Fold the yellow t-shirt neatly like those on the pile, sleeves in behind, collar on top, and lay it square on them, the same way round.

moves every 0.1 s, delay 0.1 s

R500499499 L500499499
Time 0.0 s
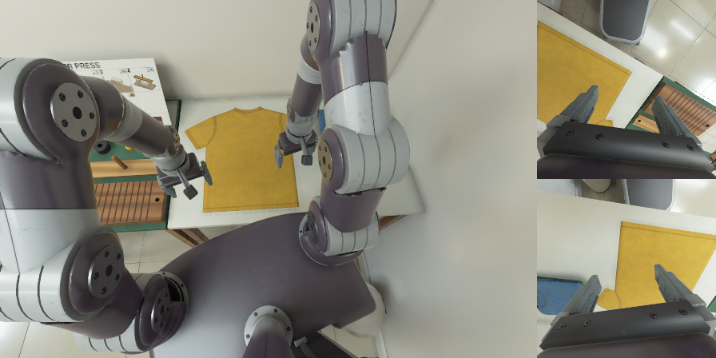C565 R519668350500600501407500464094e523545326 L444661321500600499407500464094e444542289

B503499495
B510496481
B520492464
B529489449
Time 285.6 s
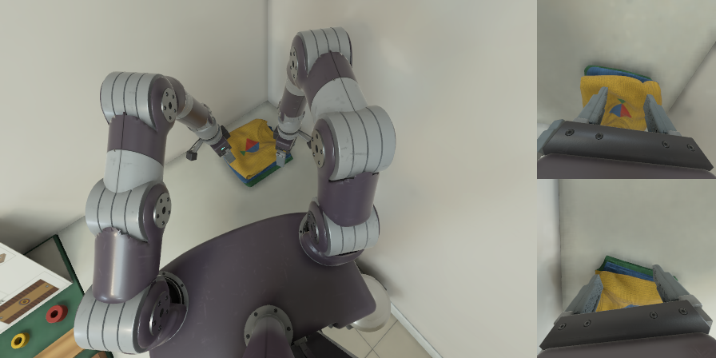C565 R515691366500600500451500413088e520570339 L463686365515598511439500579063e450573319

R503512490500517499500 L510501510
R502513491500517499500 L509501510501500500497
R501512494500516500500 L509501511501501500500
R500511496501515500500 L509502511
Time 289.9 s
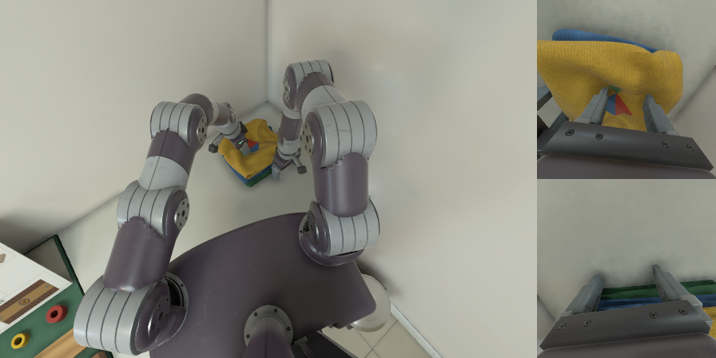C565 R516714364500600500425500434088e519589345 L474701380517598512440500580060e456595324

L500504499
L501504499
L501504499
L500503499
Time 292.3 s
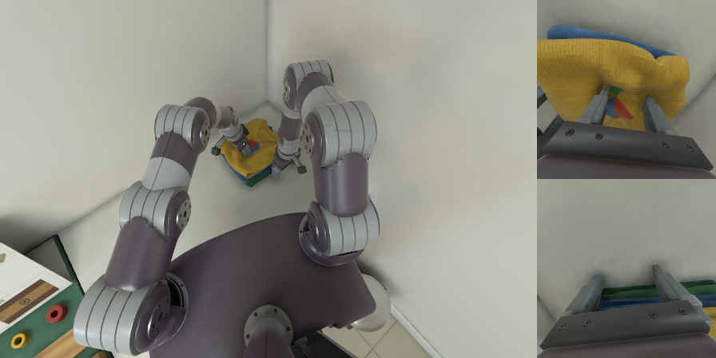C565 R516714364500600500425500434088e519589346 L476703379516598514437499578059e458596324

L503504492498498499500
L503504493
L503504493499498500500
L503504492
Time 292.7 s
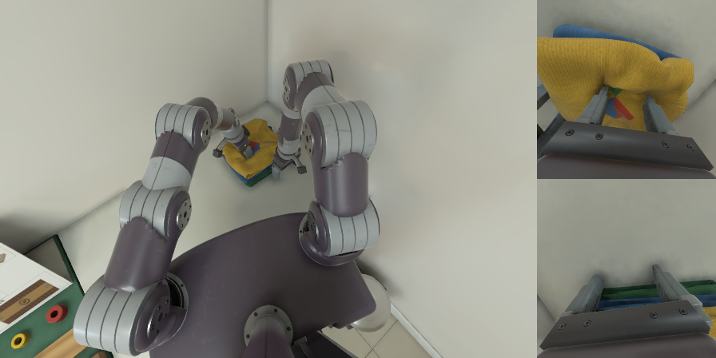C565 R516714364500600500425500434088e519589346 L477704378515598515435498576060e459595324

L502504493498499499500
L501504494
hold
hold
hold
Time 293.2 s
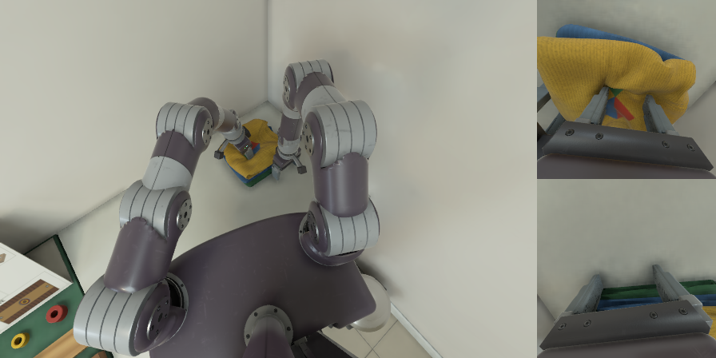C565 R516714364500600500425500434088e519589346 L477704378515598515435498576060e459595324

hold
hold
L501505495
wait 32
L500499497499500499500
L500499495498499499500
L500497495
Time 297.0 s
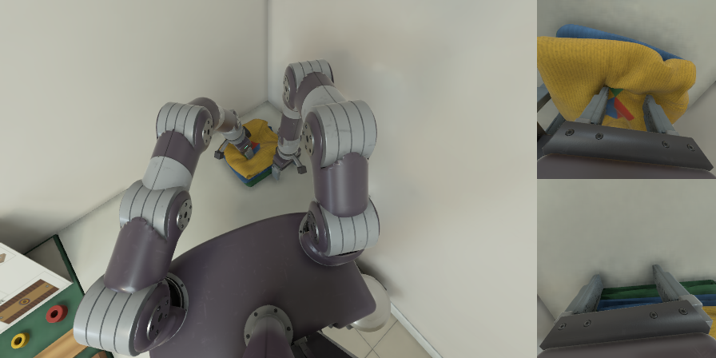C565 R516714364500600500425500434088e519589345 L477703377515598515435498576060e459594324

L499494496498499499500
L498491497499498499500
R499499499 L498488498499498499500
L498488499
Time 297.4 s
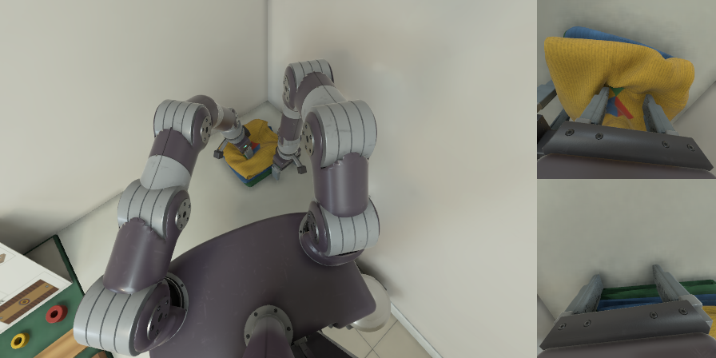C565 R516714364500600500425500434088e519589345 L477701376516598514433500574060e458591323

L498488499500498499500
L497490499499494498500
L496491499498491498500
L496491501498488497500
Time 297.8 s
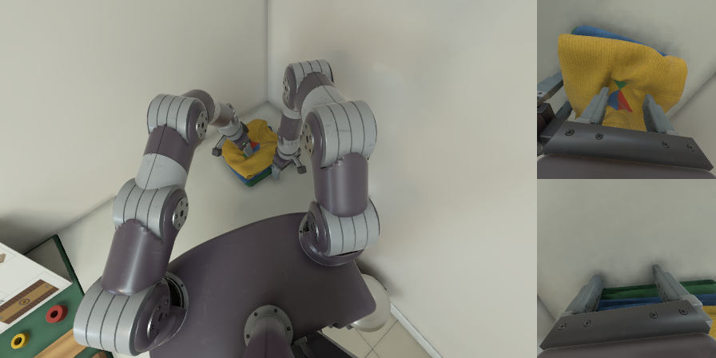C565 R516714364500600500425500434088e519589345 L476696376517598513428503570060e457588323

L495492502498485496500
L493492503498484496500
L491492504497483496497
L490492505497483496500
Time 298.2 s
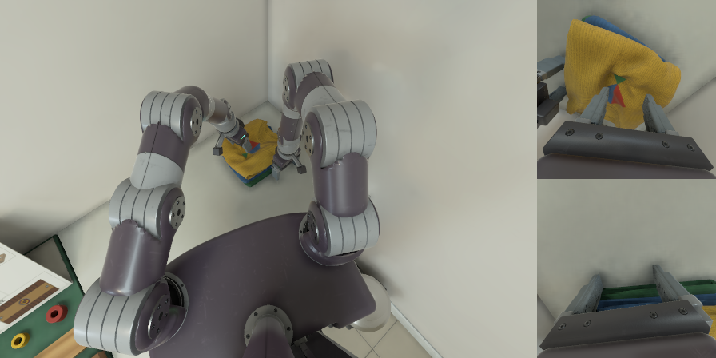C565 R516714364500600500425500434088e519589345 L474693378519597514415509552058e455586323

L489493506497483496500
L489494508498483496500
L489495508498482496500
L490496508497482496500
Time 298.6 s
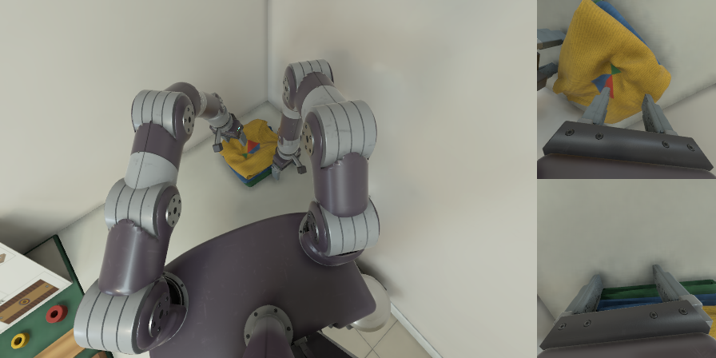C565 R516714364500600500425500434088e519589345 L469691381521597515405516528057e451586323

L490496508497482496500
L491498507498483496500
L492499507498483496497
L492499507498484496500
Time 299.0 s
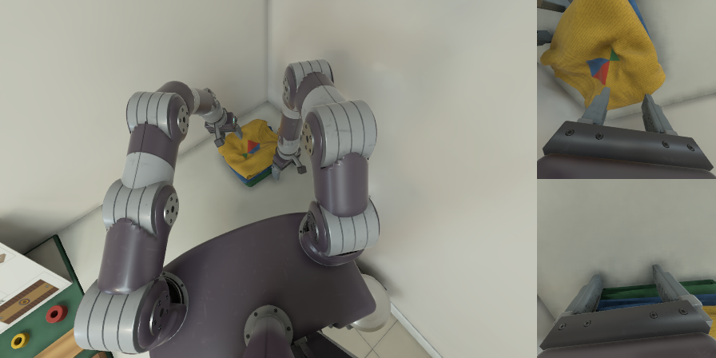C565 R516714364500600500425500434088e519589345 L466690385522596516402522501057e448588324

L492499508498484496500
L492500507498485496500
L492500507498486496500
L493499506498486497500
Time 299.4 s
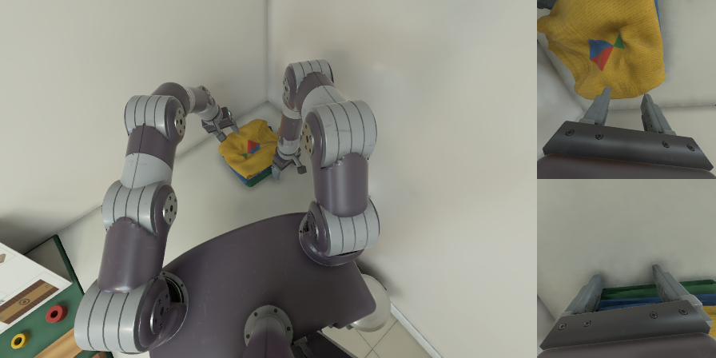C565 R516714364500600500425500434088e519589345 L462690389523596518406527477054e446591324

L494500506498486497500
L494500506499487497500
L494500505499489497500
L494500505498490497500
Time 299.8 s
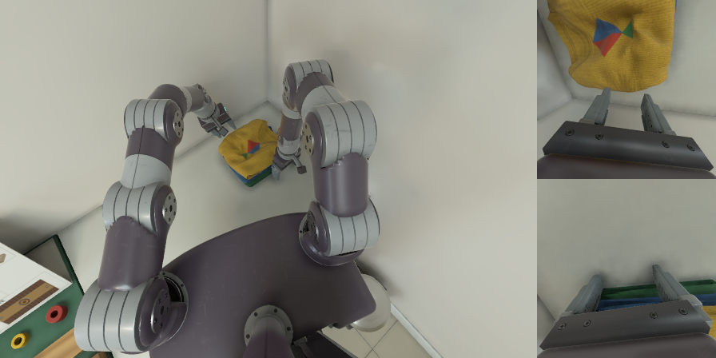C565 R516714364500600500425500434088e519589345 L460690392524595520414530458054e444594325

L494501505498490498500
L495500504499491498500
L496500503500492498500
L497500502500494499500
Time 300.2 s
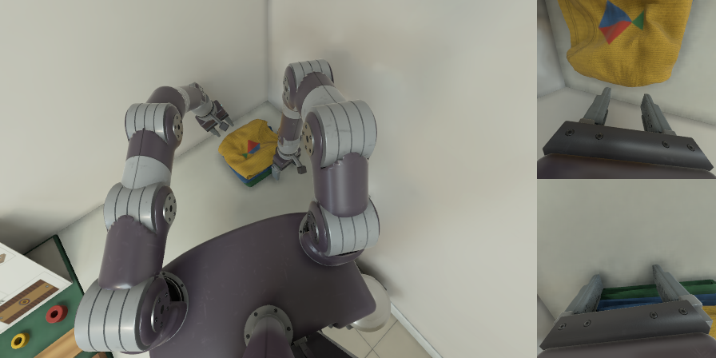C565 R516714364500600500425500434088e519589345 L458691395524595521422532446054e443596325

L498500501499496499500
hold
L499499499500499500500
hold
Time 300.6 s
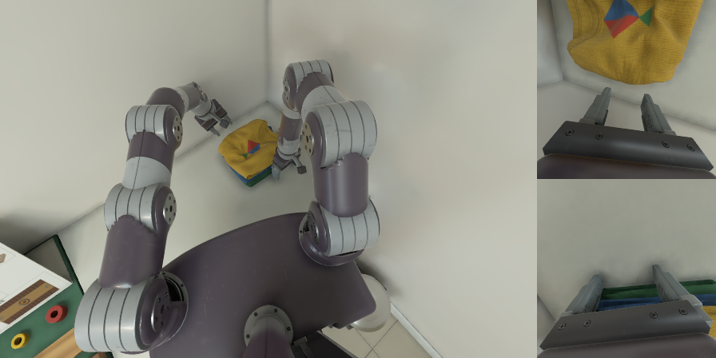C565 R516714364500600500425500434088e519589345 L457691396524595521426532441054e443597325

hold
L499501500
L498503501
L497505501
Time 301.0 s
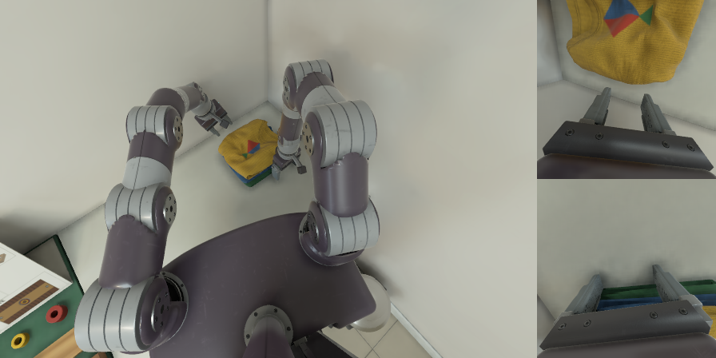C565 R516714364500600500425500434088e519589345 L457692396524595521425532441054e443599326

L496506502
L496508502501499499500
L497509502
L498512501
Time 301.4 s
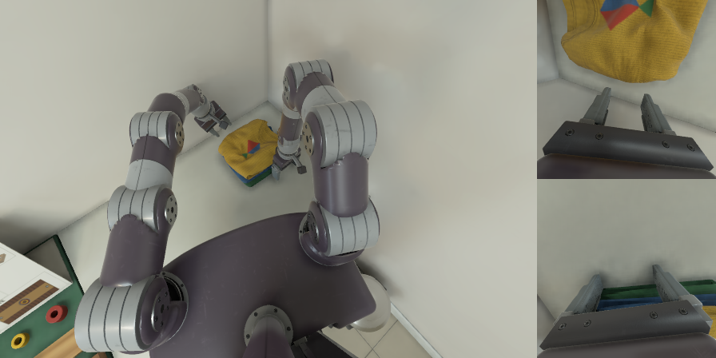C565 R516714364500600500425500434088e519589345 L456696398524594522426533441054e442604326

L498513501
L499516499
L500517499
L500517499
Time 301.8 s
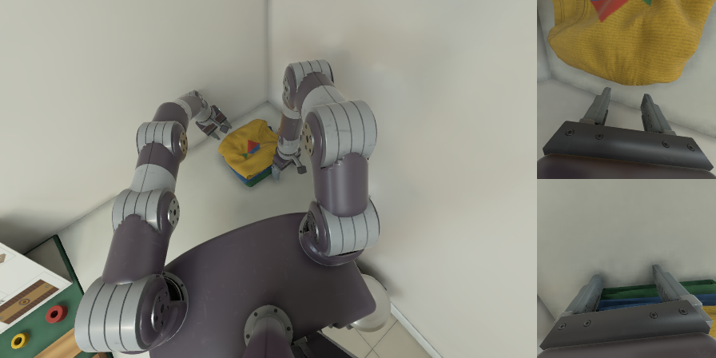C565 R516714364500600500425500434088e519589345 L455704398524594522426533441054e442613326

L500515499
L500512498
L501509497
L501507496
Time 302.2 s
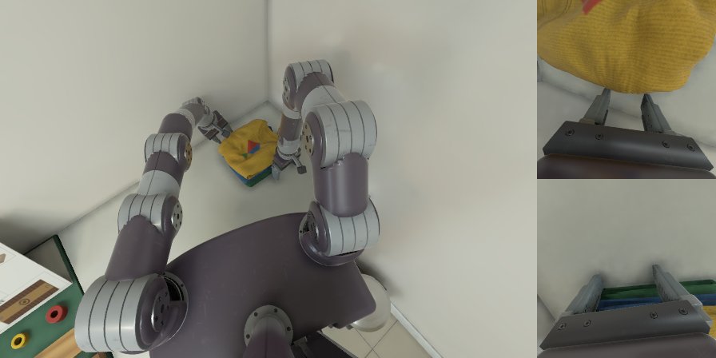C565 R516714364500600500425500434088e519589345 L456709398524594522426533441054e442620325

L502505495
L502503495
L502501496
hold
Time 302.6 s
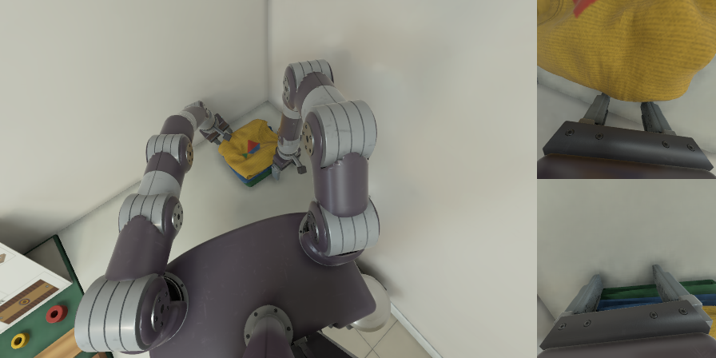C565 R516714364500600500425500434088e519589345 L457711397524594522426533441054e442620325

hold
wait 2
L500499497
L501498496
L502498495
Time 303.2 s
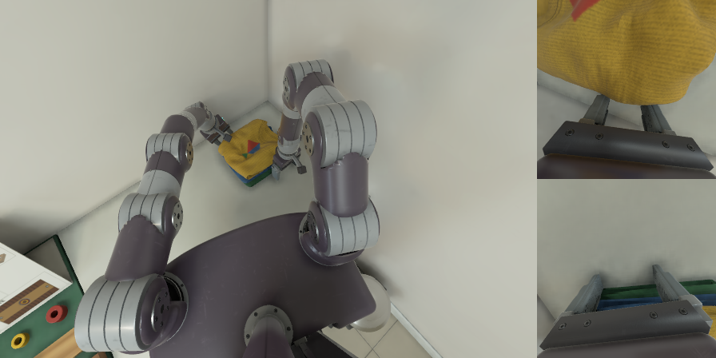C565 R516714364500600500425500434088e519589345 L457711396524594522426533441054e443618325

L502498495500499500500
L503499494
L503498493499499500500
L503498493
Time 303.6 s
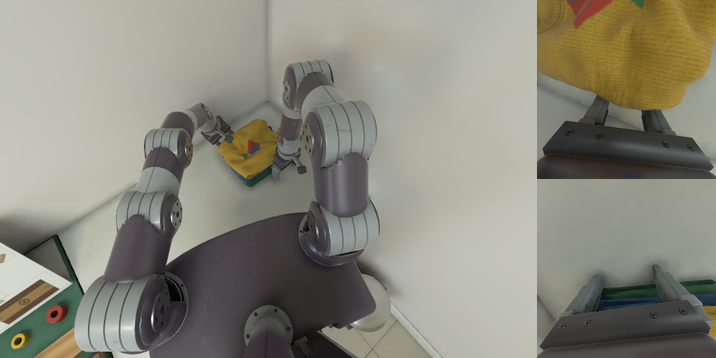C565 R516714364500600500425500434088e519589345 L458711394524595522427532440054e444615325

L503498494499498499497
L503499494499497499500
L502499494500497499500
L502499494500498499500
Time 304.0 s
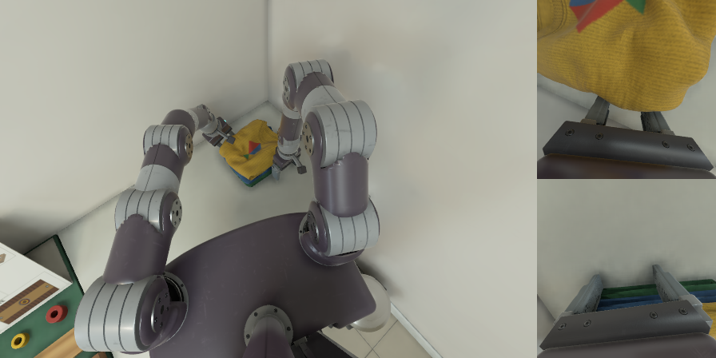C565 R516714364500600500425500434088e519589345 L459711392524594522430533437051e444612326

L502499495499498499500
L502499495499498500500
L501499495499498500500
L501499496
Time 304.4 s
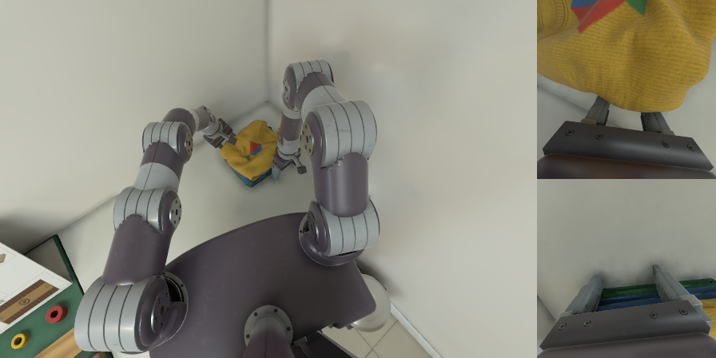C565 R516714364500600500425500434088e519589345 L460711391524595522432532434051e445610326

L501499498500499499500
hold
hold
R500499498 L498498499
L497498501
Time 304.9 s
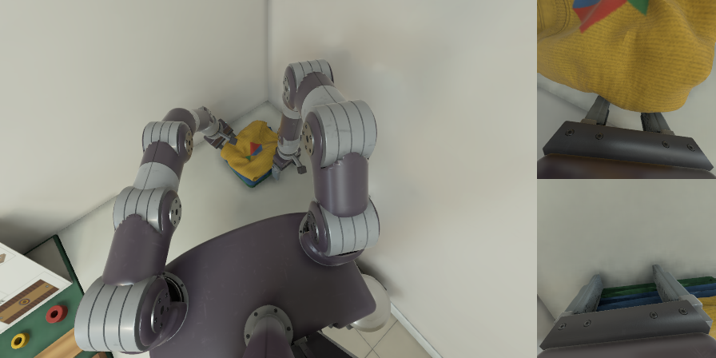C565 R516714364500600500425500434088e519589345 L460711391525595522433533434051e445610326

R501498498 L497498502
R501498497 L497499502
R502498496 L496499503
R502498496 L495498504
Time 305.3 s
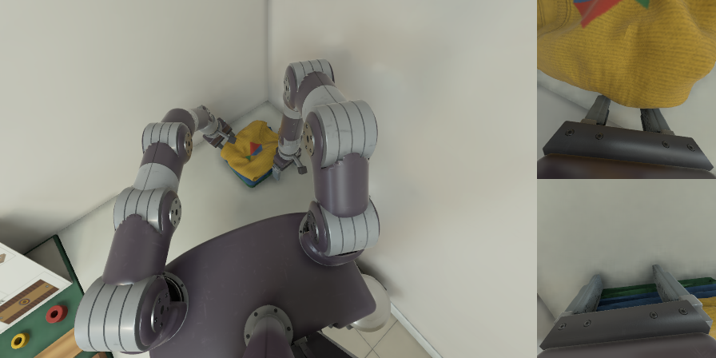C565 R516714363500600500425500434088e519589345 L459711392525595521433533434051e444612326

R502497496 L495498503
R502497496 L495498503
R502495496 L495497504
R502493496 L494496504
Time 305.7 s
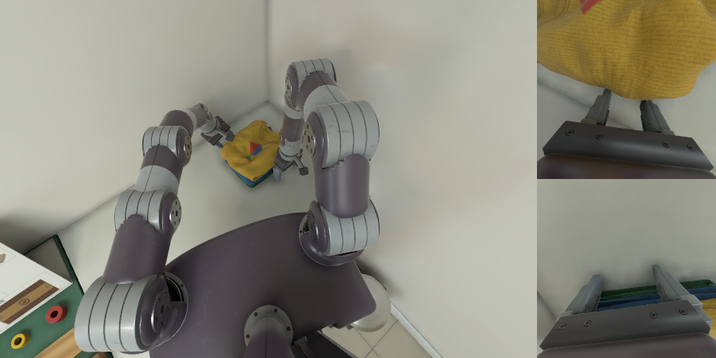C565 R517713362500600500425500434088e520587345 L457710394525595521433533434051e443615325

R502489496 L494493505
R503486496 L494490504
R503484496 L496488501
R503482496 L498484500
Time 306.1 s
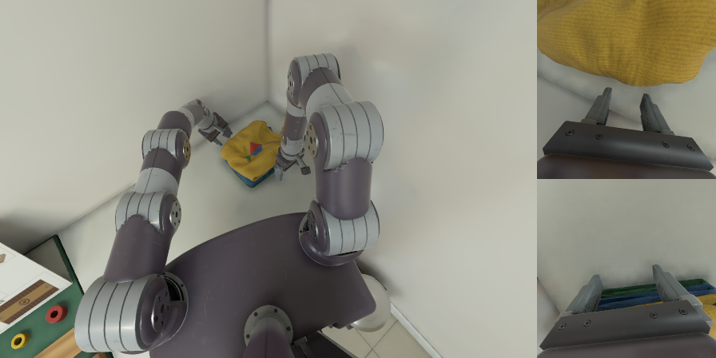C565 R519708360500600500425500434088e521582343 L455707397525594522433533434051e442615325

R503480496 L499480498
R504479496 L498476497
R504478496 L498473496
R503478496 L499472495500499500506
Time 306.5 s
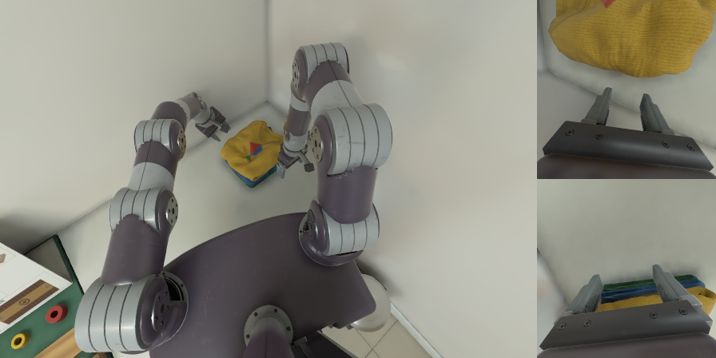C565 R520700359500600500425500434088e523574340 L454699397525594522433533434051e441604326

R504479495 L499473495500500501500
R505480495 L500475494499500501515
R506481495 L501478491498500501500
R506482494 L502480488497500502508
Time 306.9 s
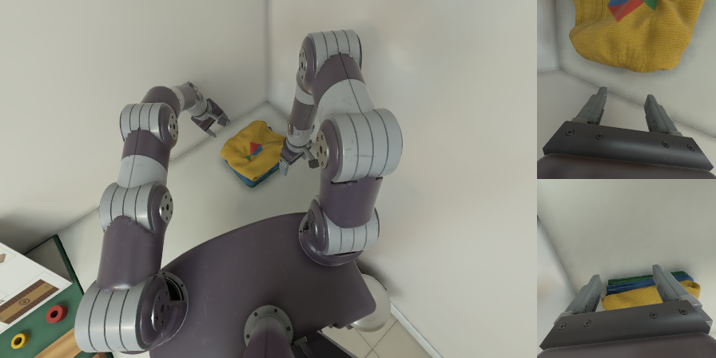C565 R522691358500600500425500434088e525566336 L454688395523595522433532433066e442592325

R506483493 L503481485497501502500
R507484493 L504482484498501502506
R507485494 L505484483
R506486494 L506485483498500501505
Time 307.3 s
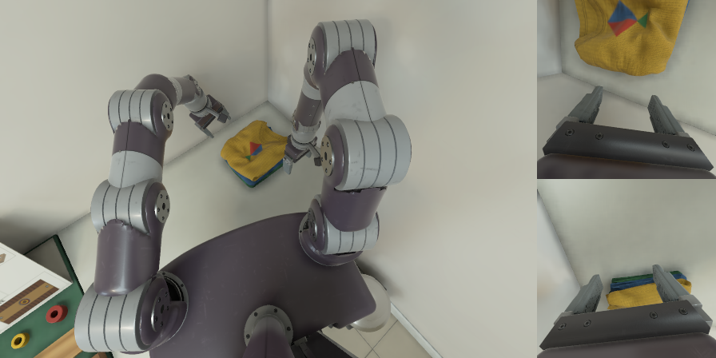C565 R525684355500600500425500434088e527560331 L456680389521596519431528433080e443581322

R505488494 L505487484498500501500
R505490494 L504490486498500501503
R504492495 L503491488
R503493497 L503493490499501501500
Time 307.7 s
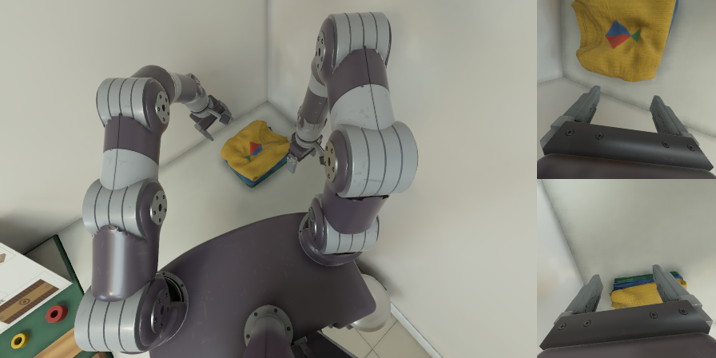C565 R528679353500600500425500434088e529556328 L458676383519597516431525432088e445574320

R502496497 L501496494
hold
hold
hold
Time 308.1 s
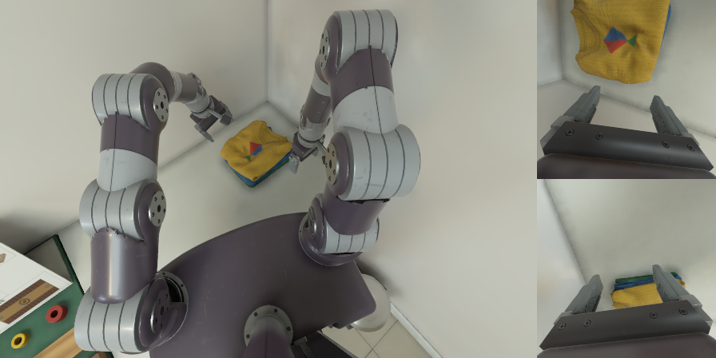C565 R528678353500600500425500434088e529556328 L458674381519597516430524433088e445573319

L498498494499500500500
L497497489499500501500
L495496484499500502500
L493495480498500502503
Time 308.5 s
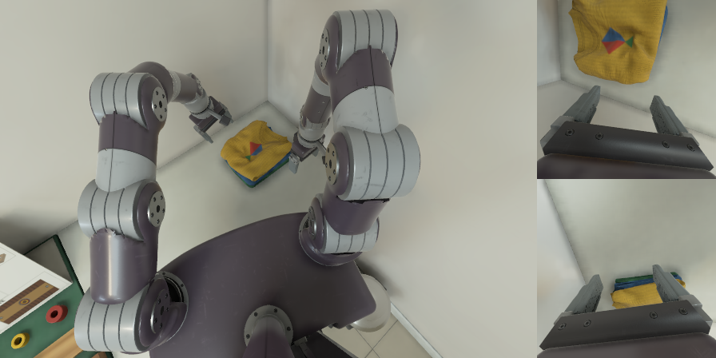C565 R528678353500600500425500434088e529556328 L457673378517597514430522432088e445570318

L491495476498500502500
L491495473498500503500
L490496470497500503500
L489496468496500503500
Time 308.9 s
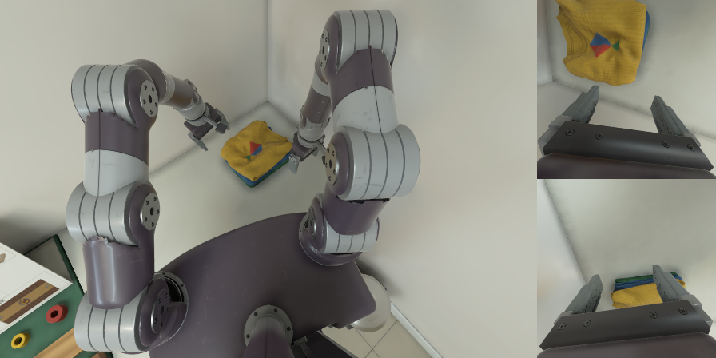C565 R528678353500600500425500434088e529556328 L454672369514598512429518432091e444563313

L489496466496500503500
L489496465496499503500
L488496464497499504500
L488497464497500504500
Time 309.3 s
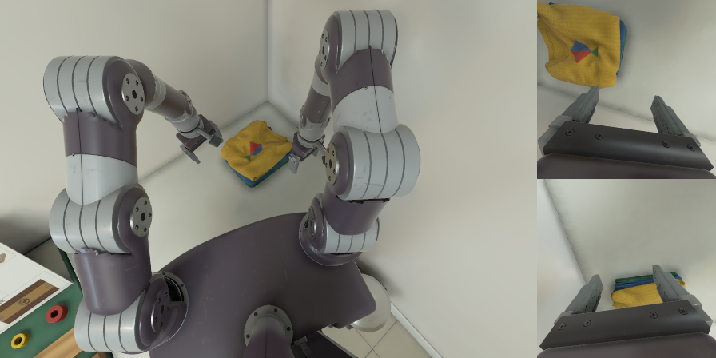C565 R528678353500600500425500434088e529556328 L449670355509599507429512431091e443556308

L489498465497500503500
L490498465497500503500
L490498467497500503500
L491499470497500503500
